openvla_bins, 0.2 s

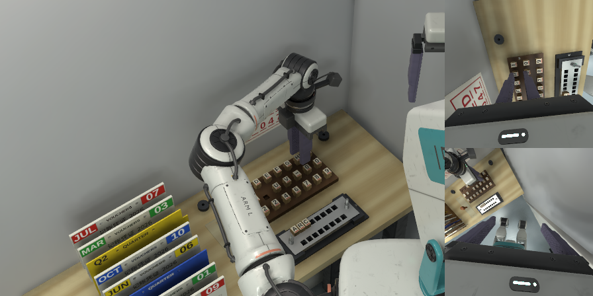R 403 -95 1293, 9 64 76, 99 2 -13, 128. L 177 12 1688, 9 65 76, 55 60 -58, 26. Camera 2149, -9 -64 -76

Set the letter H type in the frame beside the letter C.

128 128 128 128 128 128 255 129 127 138 128 128 128 51
